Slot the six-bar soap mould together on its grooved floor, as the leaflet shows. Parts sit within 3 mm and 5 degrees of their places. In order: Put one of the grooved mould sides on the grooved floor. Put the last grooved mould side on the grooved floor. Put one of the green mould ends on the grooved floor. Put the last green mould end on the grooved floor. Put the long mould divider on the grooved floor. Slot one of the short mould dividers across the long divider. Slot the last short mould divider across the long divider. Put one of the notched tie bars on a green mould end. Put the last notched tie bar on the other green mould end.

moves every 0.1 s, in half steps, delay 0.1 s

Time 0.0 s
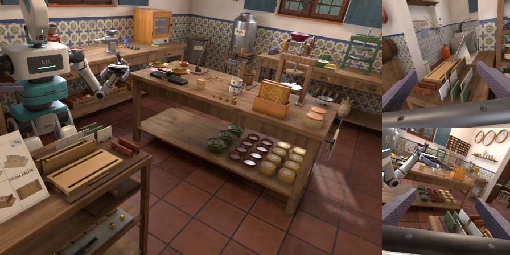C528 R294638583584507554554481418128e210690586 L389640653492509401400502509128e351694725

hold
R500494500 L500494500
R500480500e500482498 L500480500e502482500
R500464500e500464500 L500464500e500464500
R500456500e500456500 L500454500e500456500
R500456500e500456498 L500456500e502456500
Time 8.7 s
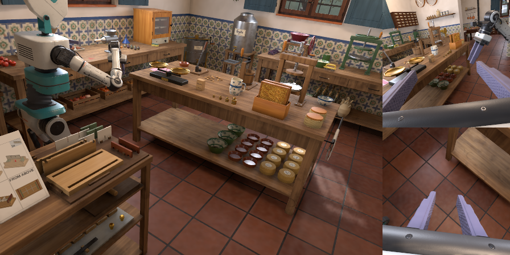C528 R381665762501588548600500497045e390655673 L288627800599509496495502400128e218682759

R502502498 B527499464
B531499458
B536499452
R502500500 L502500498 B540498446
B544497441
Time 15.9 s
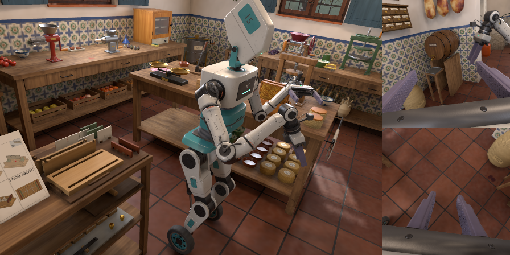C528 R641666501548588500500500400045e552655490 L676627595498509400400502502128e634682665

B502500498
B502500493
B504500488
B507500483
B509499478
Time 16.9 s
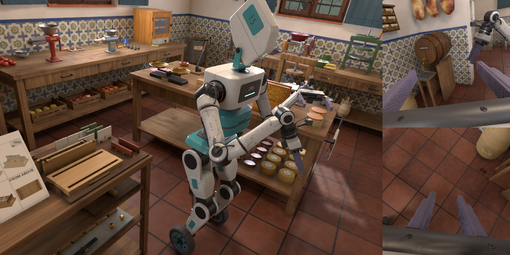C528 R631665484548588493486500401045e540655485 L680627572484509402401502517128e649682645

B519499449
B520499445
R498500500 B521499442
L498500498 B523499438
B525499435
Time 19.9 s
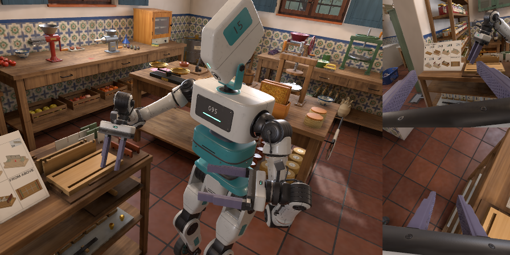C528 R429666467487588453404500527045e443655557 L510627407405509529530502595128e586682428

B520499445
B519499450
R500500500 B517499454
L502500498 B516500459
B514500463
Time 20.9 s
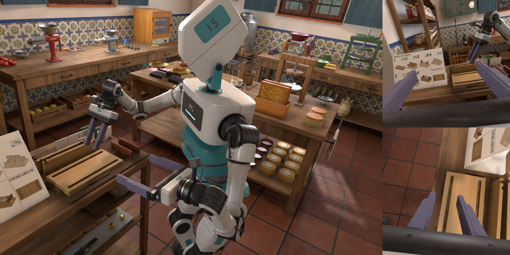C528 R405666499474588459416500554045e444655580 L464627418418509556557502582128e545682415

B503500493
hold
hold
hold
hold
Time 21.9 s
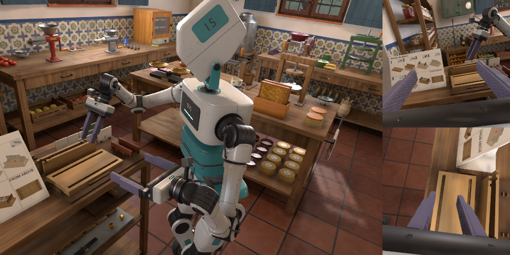C528 R397660504473588461417500556045e440646585 L462627418419509558558502581128e543682415

R426530547500502498500
R428542546
R433548544502502500500
R435550543
R440552540502502500500
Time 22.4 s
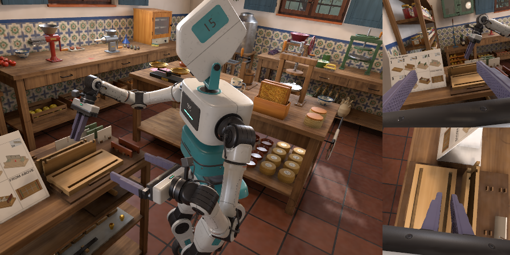C528 R378671516474589462418501557018e442645590 L462627418419509558558502581128e543682415

R444550536502502500500
R454540528
R468530520
R484516511
R495506503
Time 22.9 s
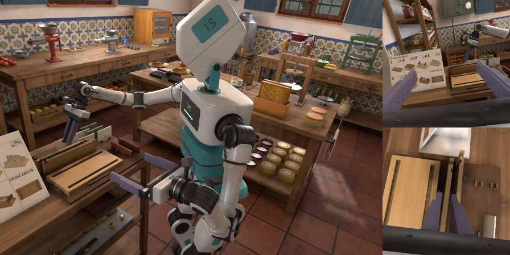C528 R367681523474589463418500557018e442646590 L462627418419509558558502581128e543682415

hold
hold
hold
hold
R500526500
R500552500
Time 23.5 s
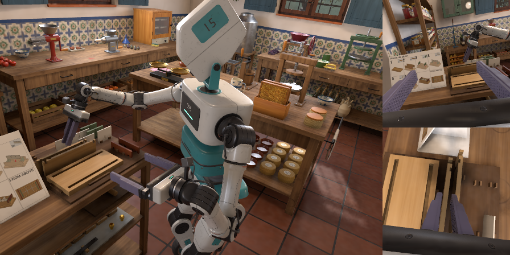C528 R367681523474589463418500558018e443647590 L462627418419509558558502581128e543682415

R500562500
R500556500500500500500
R500546500
R500534500
R500518500
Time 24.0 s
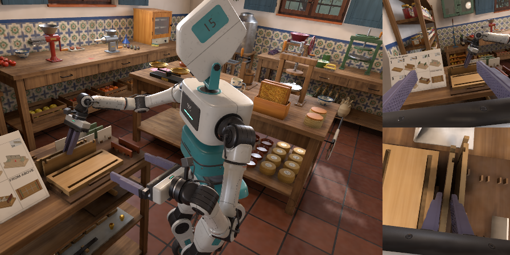C528 R367696523474589463418500557018e445651590 L462627418419509558558502581128e543682415

hold
hold
R500500500500500500482
hold
hold
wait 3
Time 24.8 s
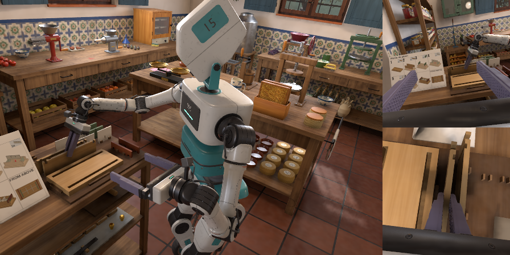C528 R367697523474589463418500557011e445652590 L462627418419509558558502581128e543682415

hold
hold
R500466498
R507436495
R533434478e494490499
R563456459502498498500e502506498
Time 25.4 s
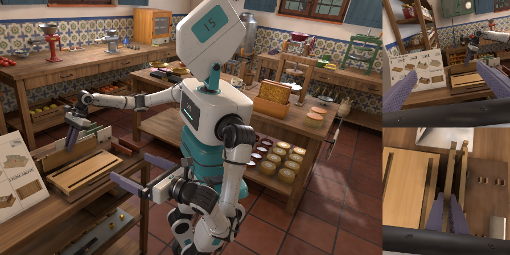C528 R370687521474589463418500558011e444649591 L462627419419509558558502581128e543682415

R579474450e505512497
R581486446502498498500
R584494445
R583500446501498496500
R574504451501498496500
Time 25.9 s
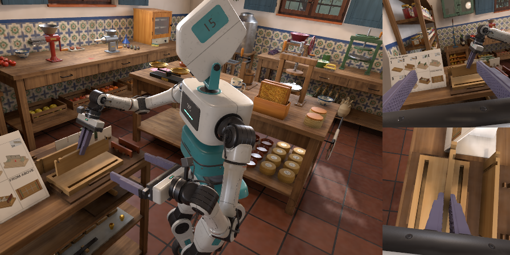C528 R392684507475590465418499557011e446653589 L462627418419509558558502581128e543682415

R563512457
R542520471500498498500
R521524488
R507516495
hold
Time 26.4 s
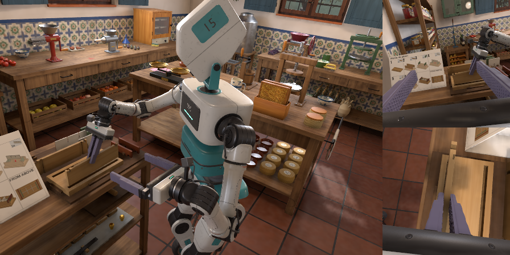C528 R402689501477591465417500556011e447657587 L462627418419509558558502581128e543682415

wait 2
R500502500
R502506500
R502510502
R500510502
R498510498
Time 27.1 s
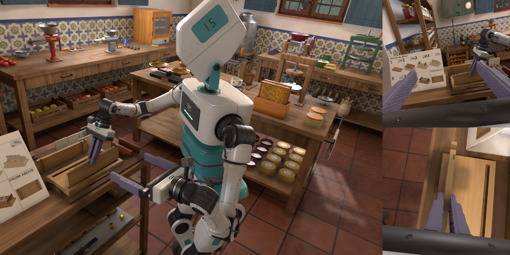C528 R402690501477591465417500556011e448658587 L462627418419509558558502581128e543682415

R499508496
R498510498
R500510500500500502500
R502512502
R502514502498500502500
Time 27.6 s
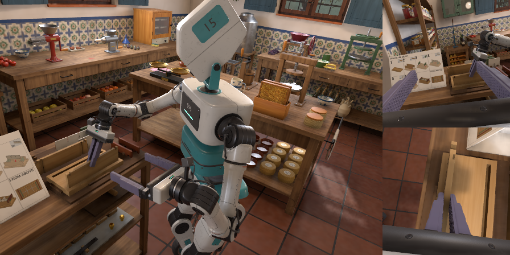C528 R402692500476590464417500556011e449659588 L462627419419509558558502581128e543682415

R502514502
R502512502
R500508502500500500500
hold
hold
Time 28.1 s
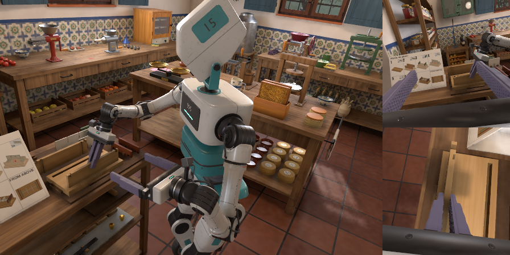C528 R402694500475589463417500556011e450659589 L462627418419509558558502581128e543682415

R500502500500500500510
R500500500
hold
hold
hold
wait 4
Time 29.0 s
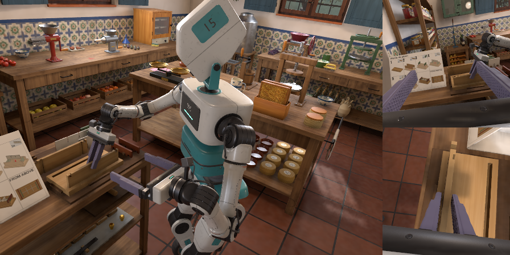C528 R402694501475589463417500556021e450659589 L462627418419509558558502581128e543682415

hold
R500464500500500500509
R498428502
R485412505e472468485
R469416514e472466485
R444440526500500500500
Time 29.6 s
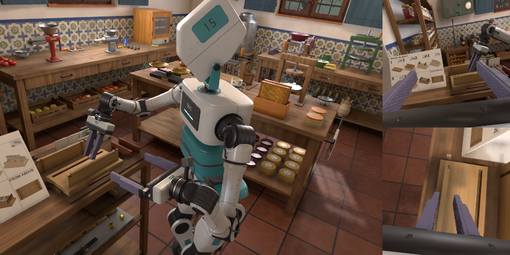C528 R399677502475589463417500556030e445653587 L462627418419509558558502581128e543682415

R424466535
R413488541
R411502542498500502500
R413514543
R413520541
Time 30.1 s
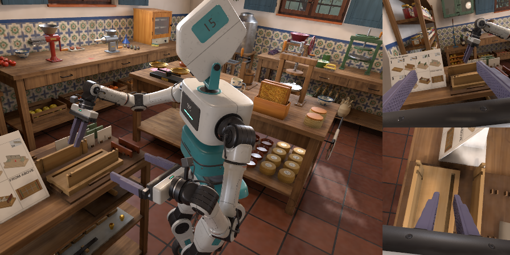C528 R376674513475589462417500555030e441646587 L462627418419509558558502581128e543682415

R418524537
R424526535
R438524529
R453518522
R473510511
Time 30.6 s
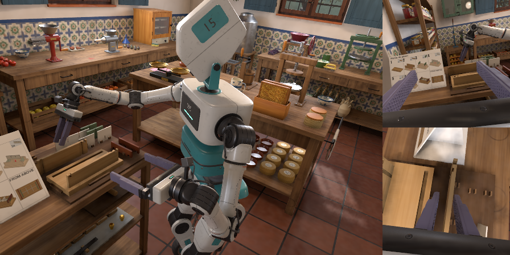C528 R358680521475589461417501555030e438641582 L462627418419509558558502581128e543682415

R491504504500502502500
hold
hold
R500528498
R500554498
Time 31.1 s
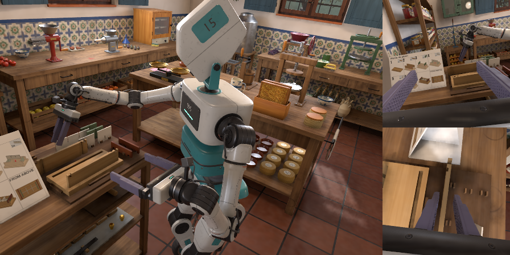C528 R357683522474589461417500556030e438642582 L462627418419509558558502581128e543682415

R502564500
R500556500
R500546500
R500532500
R500518500
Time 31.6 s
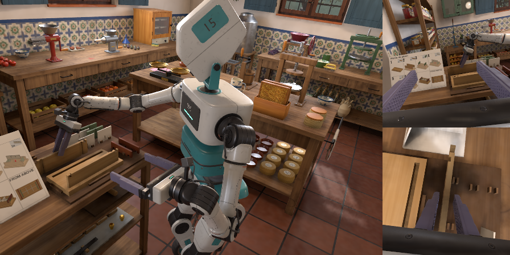C528 R357697522474589462417500556030e440647582 L462627418419509558558502581128e543682415

hold
hold
R500500500500500500470
hold
hold
hold
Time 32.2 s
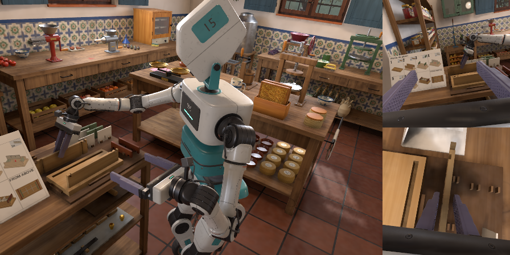C528 R357697522474589461417500556012e441648582 L462627418419509558558502581128e543682415

hold
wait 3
R504464499e498494500
R513430496e495486505
R543428488502500500500
R575452481504500499500
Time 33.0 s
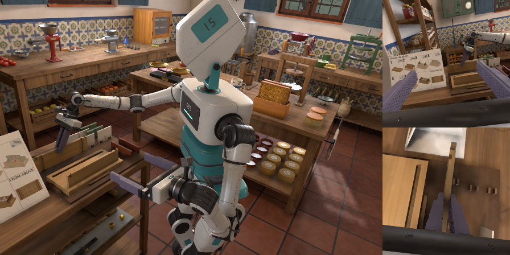C528 R359688521474589462417500556011e441646584 L462627418419509558558502581128e543681415

R590482478
R585502479503498496500
R558520484
R530528491
R511522496
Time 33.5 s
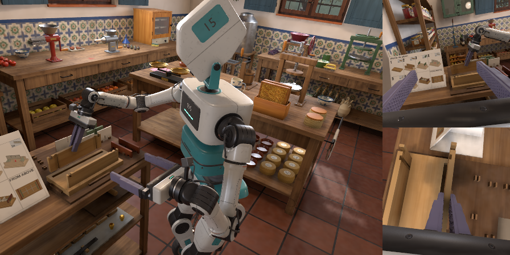C528 R378687516475590464417499556011e446651591 L462627418419509558558502581128e543681415

hold
R500500500
hold
hold
R500504500
R500508500
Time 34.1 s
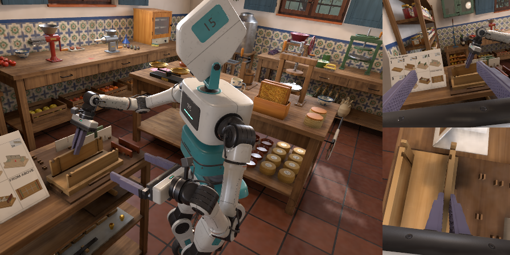C528 R379689516475590464417499556011e446652591 L462627418419509558558502581128e543681415

R502512500
R500510500
R498508498
R498508498
R498510498
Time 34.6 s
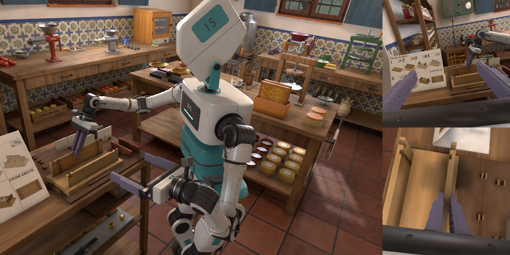C528 R379691516475590464417499556011e446653591 L462627418419509558558502581128e543681415

R500512500498500502500
R502512502
R502512502498500502500
R500512502
R500510502
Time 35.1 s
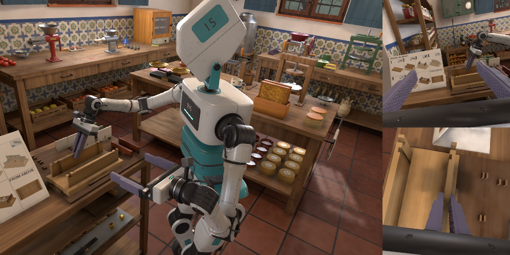C528 R379694516474589462417499556011e448654593 L462627418419509558558502581128e543681415

R500506500500500500500
R500504500
hold
hold
R500502500500500500510
R500500500
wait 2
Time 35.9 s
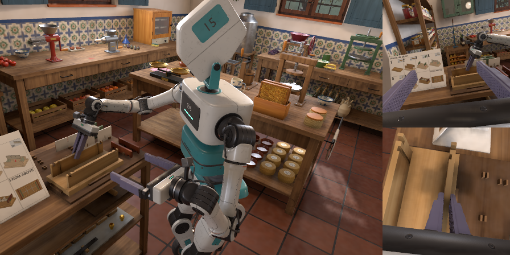C528 R379694516474589462417499556021e448654593 L462627418419509558558502581128e543682415

hold
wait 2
R500460500500500500503
R499422506
R494414529
R493430558e497474528
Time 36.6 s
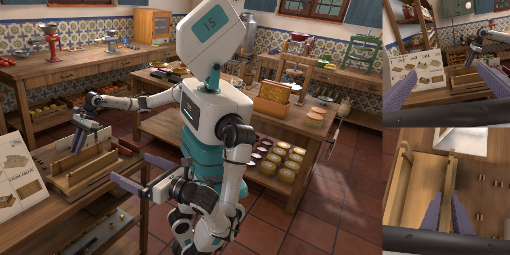C528 R379684517474588462417499556022e446649594 L462627418419509558558502581128e543681415

R488456585
R487480599500500498500
R486496605
R486502607
R486508607502500498500
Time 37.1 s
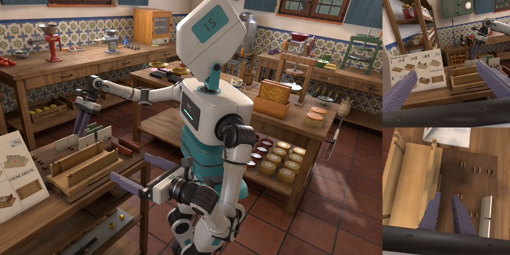C528 R376676542474589462417500556024e451644608 L462627418419509558558502581128e543682415

R486514605
R485516603
R484518605e523490529
R486520605
R487524603502500498500
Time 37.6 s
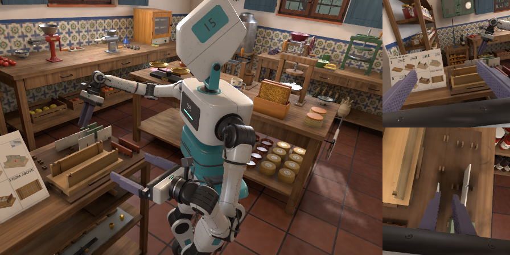C528 R371679571475589462417500556024e458640618 L462627418419509558558502581128e543681415

R487522601
R487520593
R490518577
R492516555502500500500
R496510530
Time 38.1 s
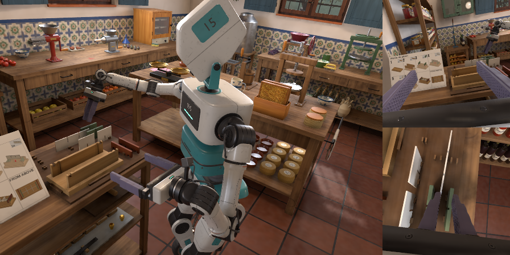C528 R368685595475589463417500555024e459637620 L462627419419509558558502581128e543681415

hold
hold
hold
R498524500
R498548500
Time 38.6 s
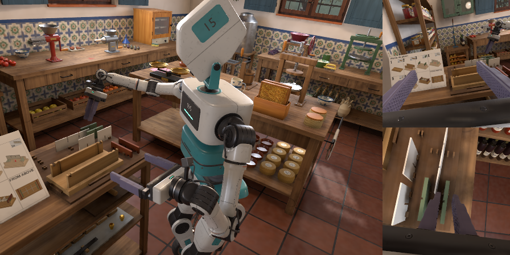C528 R368686598475590463417500555024e459638620 L462627418419509558558502581128e543681415

R500556500
R500550500
R500542500
R500532500
R500516500
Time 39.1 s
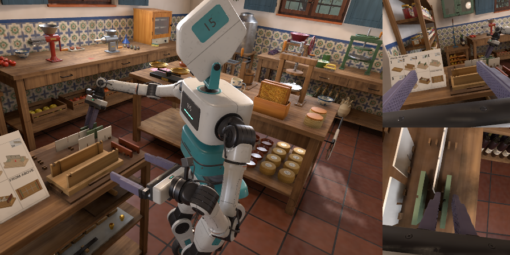C528 R368699598475590463417500555024e459642618 L462627418419509558558502581128e543681415

hold
R500500500
R500500502500500500476
hold
hold
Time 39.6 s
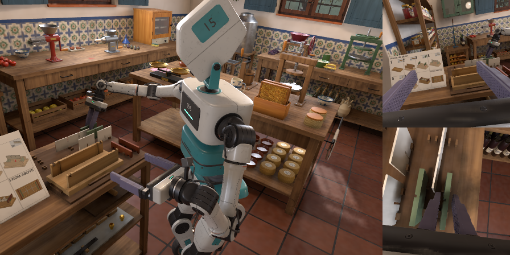C528 R368701598475590463417500555024e459642618 L462627418419509558558502581128e543681415

hold
hold
hold
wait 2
R500466500
R500430498500504500500
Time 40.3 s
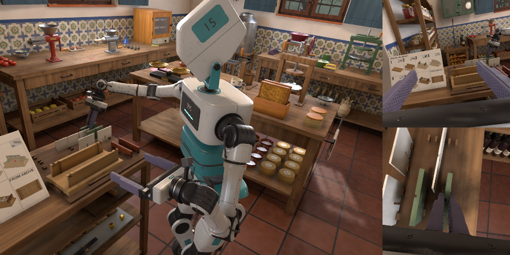C528 R368698598475590463417500555009e459641619 L462627419419509558558502581128e543681415

R505414493500514500500e508478520
R509416483500524500500e518482524
R513428474500532500500
R516438468498536500500
R522448461498536500500
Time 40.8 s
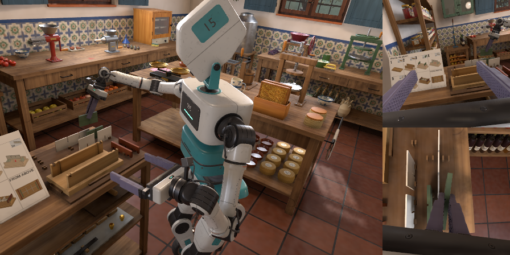C528 R370677593467590471432499574009e464635625 L462627418419509558558502581128e543682415

R524454458498534500500
R527460454498534500500
R530464451498536500500
R532470449498536498500
R530474447498536498500
